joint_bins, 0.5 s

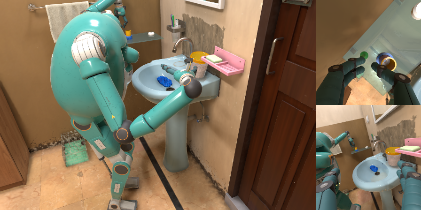R joints 31 29 6 110 115 -86 48, 387 -102 1023, -13 99 -7, 97 11 -21, 126, tips 0 -75 146, 12 74 147, -12 74 147. L joints -52 57 85 88 76 -104 106, 7 764 1023, 2 20 -98, 89 -45 -7, 13, tips 0 15 144, 12 -15 146, -12 -16 146. Torso joints 457. Base. Camera 312 -1078 1434, -3 85 -53, 100 1 -4

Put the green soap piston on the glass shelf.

128 128 128 128 128 128 128 255 128 128 128 128 128 128 128 128 128 127 138 121 98 132 126 96 38 128 128 128 128 128 128 128 128 128 128 128 128 128
